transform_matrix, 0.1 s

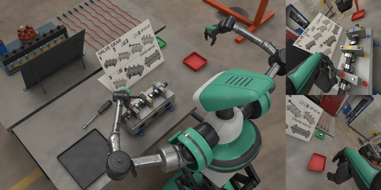R 472 -400 251, -1 0 -100, 97 -26 -1, 22, tips 15 21 124, 16 72 125, 6 44 74, -10 40 66, -21 39 60. L 491 196 155, -1 0 -100, -75 66 1, 0, tips 17 -36 106, 19 -56 108, 7 -45 63, -10 -42 56, -22 -42 51. Base. Camera -257 697 1404, 47 -38 -80, -65 -76 -2
right matrix: 0.256 0.967 -0.007 0.472 0.967 -0.256 0.000 -0.400 -0.002 -0.006 -1.000 0.251; gripper: 0.022; thumb: 0.015 0.021 0.124; index: 0.016 0.072 0.125; middle: 0.006 0.044 0.074; ring: -0.010 0.040 0.066; little: -0.021 0.039 0.060
left matrix: -0.659 -0.752 -0.011 0.491 -0.752 0.659 0.003 0.196 0.005 0.011 -1.000 0.155; gripper: 0.000; thumb: 0.017 -0.036 0.106; index: 0.019 -0.056 0.108; middle: 0.007 -0.045 0.063; ring: -0.010 -0.042 0.056; little: -0.022 -0.042 0.051
base: 0.000 0.000 0.000

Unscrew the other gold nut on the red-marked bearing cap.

right matrix: 0.256 0.967 -0.006 0.472 0.967 -0.256 -0.001 -0.400 -0.002 -0.006 -1.000 0.251; index: 0.016 0.073 0.125
left matrix: -0.296 -0.955 -0.012 0.489 -0.955 0.296 -0.001 0.196 0.005 0.011 -1.000 0.155; thumb: 0.018 -0.043 0.103; index: 0.021 -0.048 0.103; middle: 0.007 -0.044 0.064; ring: -0.011 -0.042 0.056
